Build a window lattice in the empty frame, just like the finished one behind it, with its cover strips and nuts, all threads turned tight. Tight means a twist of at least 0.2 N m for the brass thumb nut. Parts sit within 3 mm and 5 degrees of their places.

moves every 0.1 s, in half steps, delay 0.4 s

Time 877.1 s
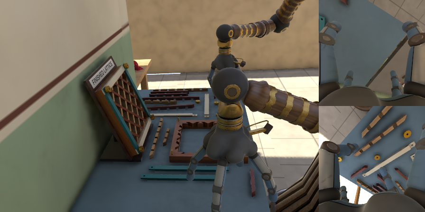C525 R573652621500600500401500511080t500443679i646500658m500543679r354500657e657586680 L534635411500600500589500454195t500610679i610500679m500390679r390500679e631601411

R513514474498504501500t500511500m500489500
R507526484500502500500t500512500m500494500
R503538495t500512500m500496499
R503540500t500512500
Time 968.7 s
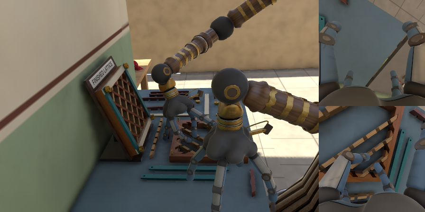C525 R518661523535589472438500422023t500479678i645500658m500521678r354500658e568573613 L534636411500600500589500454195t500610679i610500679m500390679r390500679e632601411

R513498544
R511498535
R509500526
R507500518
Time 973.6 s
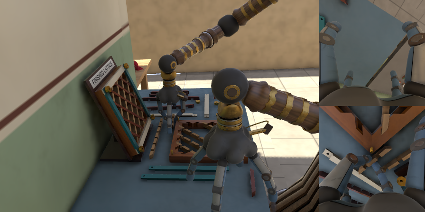C525 R500671581500600500401500513006t500487678i635500667m500513678r362500665e581577642 L534636411500600500589500454195t500610679i610500679m500390679r390500679e632601411

R536438497500488500500e508484532
R560458485499480498500e517494530
R578486473499472498500e522506524
R583498466499470498500t500513492i505500497r499500499e520510518
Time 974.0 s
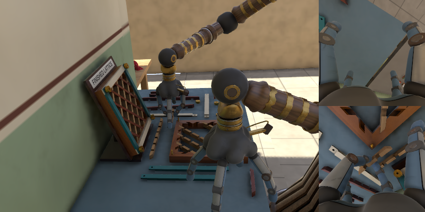C525 R502661581500600500401500510006t500487678i625500674m500513678r370500671e581573647 L534636411500600500589500454195t500610679i610500679m500390679r390500679e632601411

R581500463500470500500e514508511
R579502461502470499500e511508507
R581502460500470497500e508506504
R581500460499470498500e507504502
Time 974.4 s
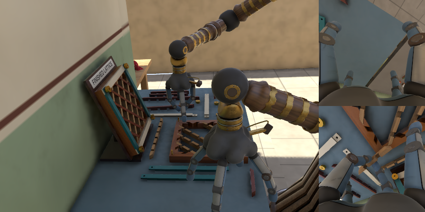C525 R517655575499600500400499491006t500487678i624500674m500513678r372500672e586573653 L534636411500600500589500454195t500610679i610500679m500390679r390500679e632601411

R581498460499470498500e504504499
R580500458500470497500e499504496
R578500460500470497500e495504491
R577504461499472498500e497506490
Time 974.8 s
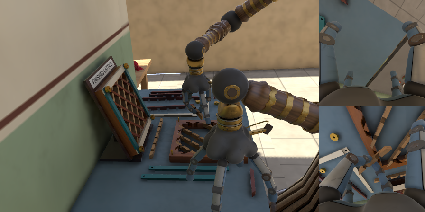C525 R534655566499600500405499468006t500487678i628500672m500513678r375500674e588574655 L534636411500600500589500454195t500610679i610500679m500390679r390500679e632601411

R574510461499474498500
R562520468500482500500
R546530478500492500500
R527530489
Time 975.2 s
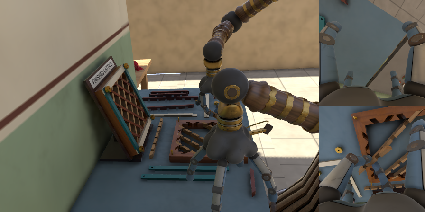C525 R551656557500600500415500448006t500487678i628500672m500513678r375500674e588576654 L534636411500600500589500454195t500610679i610500679m500390679r390500679e632601411

R510524497
R503512500
hold
hold
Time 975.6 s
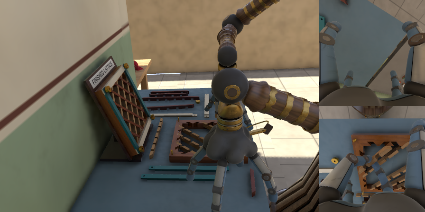C525 R562661551500600500420500441006t500487678i628500672m500513678r376500674e589579651 L534636411500600500589500454195t500610679i610500679m500390679r390500679e632601411

R504500502
R503502503500498500500
R501504502
R503506500500498500500
R503508500
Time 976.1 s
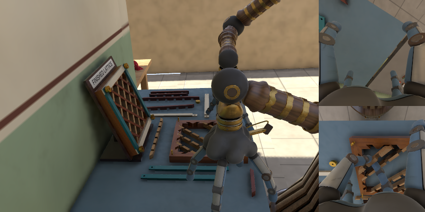C525 R562663551500600500419500441006t500487678i628500672m500513678r375500674e589580650 L534636411500600500589500454195t500610679i610500679m500390679r390500679e632601411

R501510502
R503512503
R503510503
R501510502
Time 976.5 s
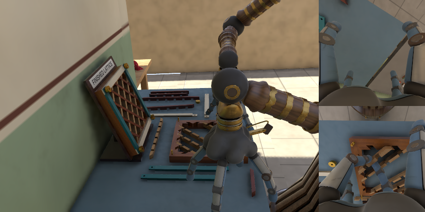C525 R562665551500600500420500440006t500487678i628500672m500513678r376500674e589580650 L534636411500600500589500454195t500610679i610500679m500390679r390500679e632601411

R503510500
R503510500
R501510502
R503508503
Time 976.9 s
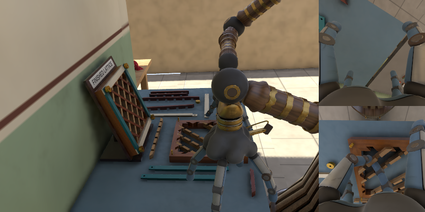C525 R562667551500600500420500440006t500487678i628500672m500513678r375500674e590581650 L534636411500600500589500454195t500610679i610500679m500390679r390500679e632601411

R503504503
hold
hold
R501500502t500510495m500485492r497500498
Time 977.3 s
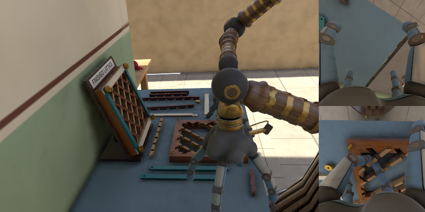C525 R562670551500600500420500439006t500487678i628500672m500513678r375500674e591582649 L534636411500600500589500454195t500610679i610500679m500390679r390500679e632601411

Rt500503498m500495497r499500499
R501502502t500499500m500501500r499500500
hold
Rt500498500m500502500
Rt500498500m500502500r499500500
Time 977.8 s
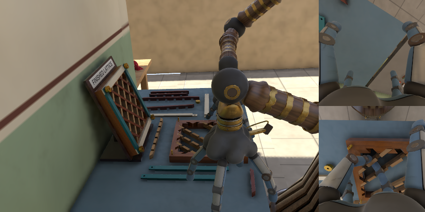C525 R562670551500600500420500440007t500487678i628500672m500513679r377500675e591582649 L534636411500600500589500454195t500610679i610500679m500390679r390500679e632601411

Rt500497500i502500499m500504500r498500499
Ri503500498m500503500r496500498
Rt500498500i508500494r491500494
Ri512500491r490500493
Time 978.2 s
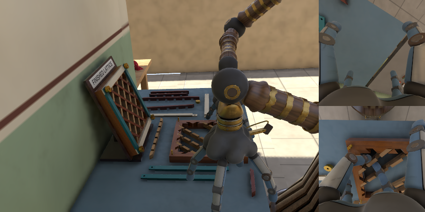C525 R562670551500600500420500440012t500484678i628500672m500516679r375500674e591582649 L534636411500600500589500454195t500610679i610500679m500390679r390500679e632601411

Rm500501500r485500488
Ri506500495r489500491
Ri505500495r491500493
R503498500i506500495r492500493
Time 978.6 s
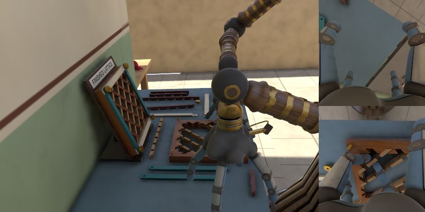C525 R562670551500600500420500440017t500482678i634500668m500518679r368500669e591582649 L534636411500600500589500454195t500610679i610500679m500390679r390500679e632601411

R503496500t500499500i506500495r491500492
R501494502r495500496e494492502
R501488502r495500496
R501474502
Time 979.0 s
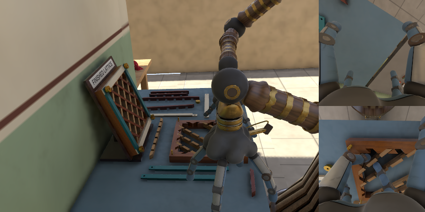C525 R562670551500600500420500440018t500482678i642500661m500519679r360500663e591582649 L534636411500600500589500454195t500610679i610500679m500390679r390500679e632601411

R495460504
R473452514498504501500
R452452526497510503500r498500498
R434464533495518507500
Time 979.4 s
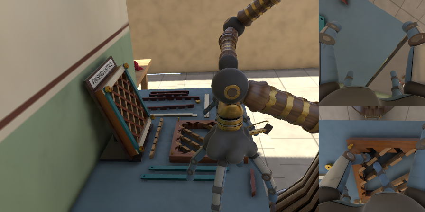C525 R562667551500600500420500440019t500481678i646500658m500519679r355500659e590581650 L534636411500600500589500454195t500610679i610500679m500390679r390500679e632601411

R424482536493524511500e509488524
R421492536493526513500
R422496537494528512500r497500497
R422498537494528512500
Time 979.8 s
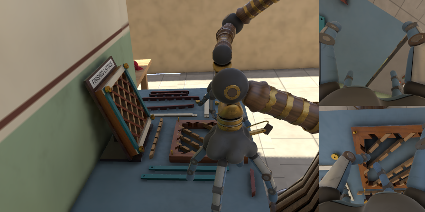C525 R551657556497600498416497446019t500481678i646500658m500519679r356500659e589577654 L534636411500600500589500454195t500610679i610500679m500390679r390500679e632601411

R421498536494528515500e509502508
R421498536495528517500
R422498537497528515500
R421498536499528514500
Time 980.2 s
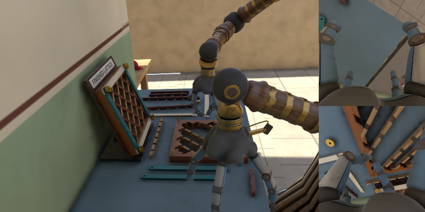C525 R533656564488599495407487465019t500481678i646500658m500519679r356500660e592577657 L534636411500600500589500454195t500610679i610500679m500390679r390500679e632601411

R421498536500528516500e494502492
R421498536500528516500e491500489
R421498536500526516500e490502485
R424508533500524516500e488504479
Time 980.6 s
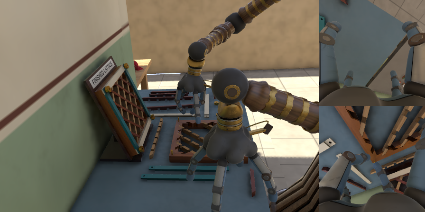C525 R515656572477597497404477486019t500481678i646500658m500519679r356500660e593578657 L534636411500600500589500454195t500610679i610500679m500390679r390500679e632601411

R429522530501522514500e487508474
R446536523500516510500e490512475
R469544515501508507500e495514478
R485540507
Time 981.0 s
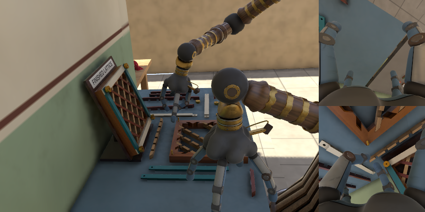C525 R496656580467594502406467506019t500481678i646500658m500519679r356500660e590578654 L534636411500600500589500454195t500610679i610500679m500390679r390500679e632601411

R497528503
R503514500
hold
hold
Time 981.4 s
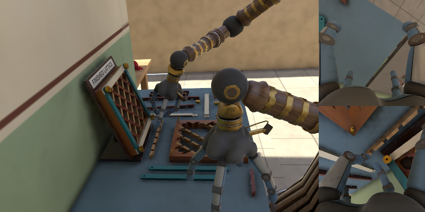C525 R487665584463593505408463513019t500481678i646500658m500519679r356500660e589580649 L534636411500600500589500454195t500610679i610500679m500390679r390500679e632601411

hold
R503514500t500504500m500495500r498500498
R503526500500502500500
R503522500t500504500m500495500
R501512502t500504501m500495500r497500497
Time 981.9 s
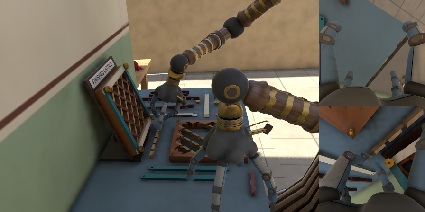C525 R487667584463593505408463513019t500481678i646500658m500519679r356500660e589581648 L534636411500600500589500454195t500610679i610500679m500390679r390500679e632601411

Rt500504500m500495500
R504500502t500500499m500497498
R508500501t500503497i498500501m500492495r498500498
R512502498t500506495i494500505m500488492r502500501
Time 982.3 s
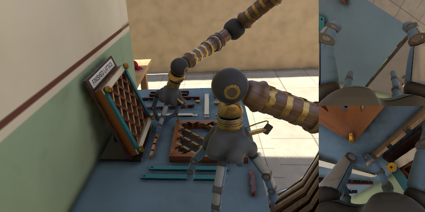C525 R487671584463593506408463514010t500485679i646500658m500515679r357500661e590583647 L534636411500600500589500454195t500610679i610500679m500390679r390500679e632601411

R519500498t500508495i492500506r506500505e505500506
R527500499i492500506r507500505
R527498499i492500506r505500504
R526498497t500507496i492500505m502490494r504500503
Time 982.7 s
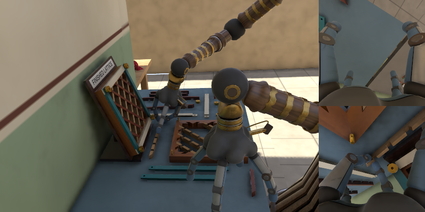C525 R488672583463593506408463514008t500485678i644500659m499513679r359500662e591584647 L534636411500600500589500454195t500610679i610500679m500390679r390500679e632601411

R520500499i492500505r506500504
R511500501i492500505r503500502
Ri492500505
Ri492500505r502500501
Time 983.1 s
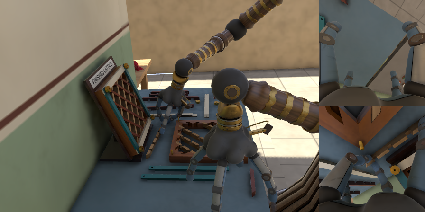C525 R493672583463593506408462514007t500486678i635500666m499513678r367500668e594585649 L534636411500600500589500454195t500610679i610500679m500390679r390500679e632601411

Ri491500504
Ri493500504
R503498500500498500500t500509495m503487493r503500501
R503498500500494500500t500513493i498500501m503482489
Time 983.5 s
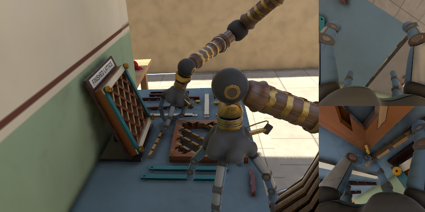C525 R495672582463593506408462514008t500486678i625500672m499513678r371500671e594585649 L534636411500600500589500454195t500610679i610500679m500390679r390500679e632601411

R503500503500492500500r504500502
R503500503500490500500i499500500m503482489r506500503
R501498502500490500500m503481489
R501500502500492500500
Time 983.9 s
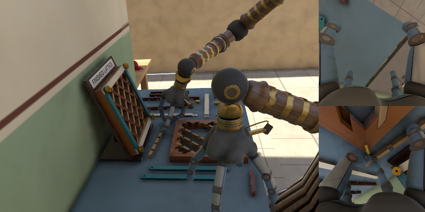C525 R495672582463593505408463513007t500486678i617500677m499513678r375500673e594585650 L534636411500600500589500454195t500610679i610500679m500390679r390500679e632601411

Rr503500501
R504500502498498501500
Rr503500501
R501500502
